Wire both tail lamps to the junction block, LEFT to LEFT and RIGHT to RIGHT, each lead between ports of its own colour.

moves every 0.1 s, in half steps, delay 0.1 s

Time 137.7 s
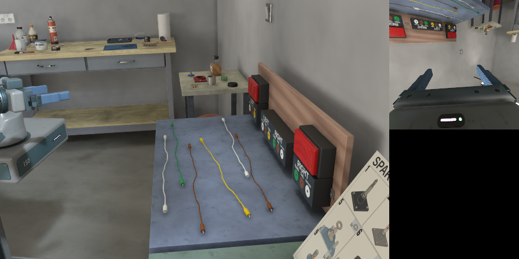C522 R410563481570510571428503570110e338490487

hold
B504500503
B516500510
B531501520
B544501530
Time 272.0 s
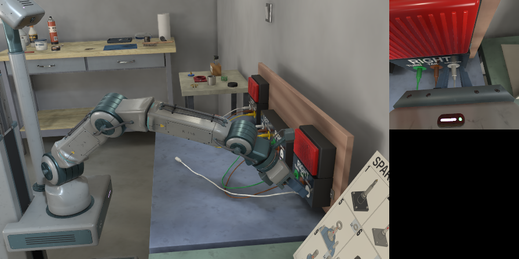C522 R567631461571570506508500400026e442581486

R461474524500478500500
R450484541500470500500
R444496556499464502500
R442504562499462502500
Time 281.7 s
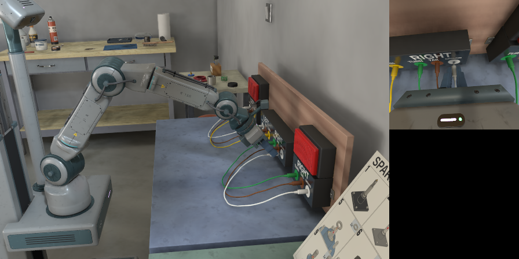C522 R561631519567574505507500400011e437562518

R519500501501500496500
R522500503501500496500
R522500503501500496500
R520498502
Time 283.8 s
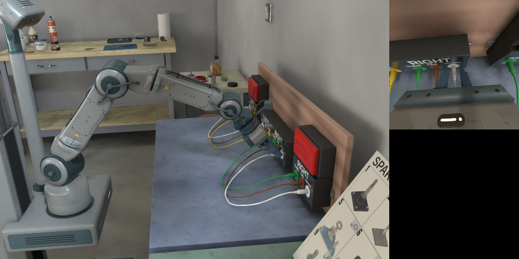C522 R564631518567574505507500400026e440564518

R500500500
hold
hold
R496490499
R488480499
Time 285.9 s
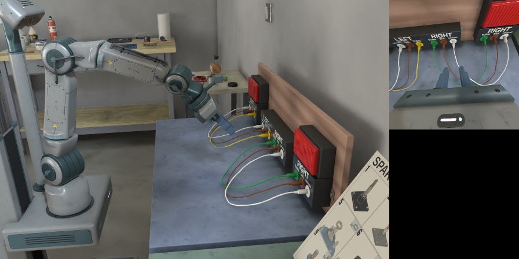C522 R527609516567574505507500400026e402547526

hold
hold
hold
hold
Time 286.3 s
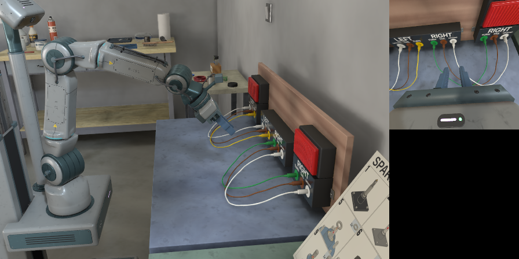C522 R527609516567574505507500400026e402547526

hold
hold
hold
hold
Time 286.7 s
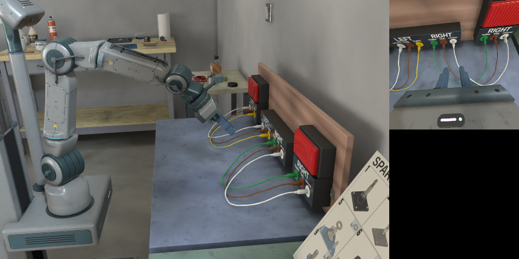C522 R527609516567574505507500400026e402547526

done
